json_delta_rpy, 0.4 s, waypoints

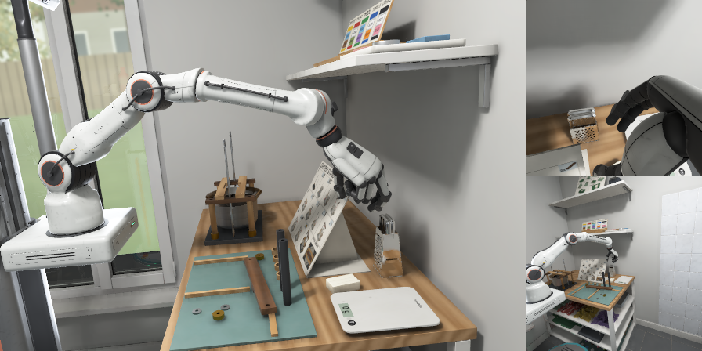R 867 -125 247, 2 45 -89, 82 -52 -24, 66, tips 21 23 177, 34 109 178, 9 111 178, -14 57 94, -31 55 85. Base. Camera 589 -1141 554, 3 98 -21, 100 -5 -8

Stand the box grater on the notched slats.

{"arm": {"position": {"x": 40.3, "y": -0.9, "z": -16.2}, "rotation": {"roll": -3.8, "pitch": -11.0, "yaw": 13.6}, "thumb": {"thumb_x": 0.1, "thumb_y": -0.2, "thumb_z": 0.0}, "index": {"index_x": 0.0, "index_y": 0.1, "index_z": 0.0}, "ring": {"ring_x": -0.1, "ring_y": 0.1, "ring_z": 0.0}, "little": {"little_x": 0.9, "little_y": 0.3, "little_z": -0.6}}, "base": {"forward": -0.1, "left": 0.1, "turn_left": 0.0}}
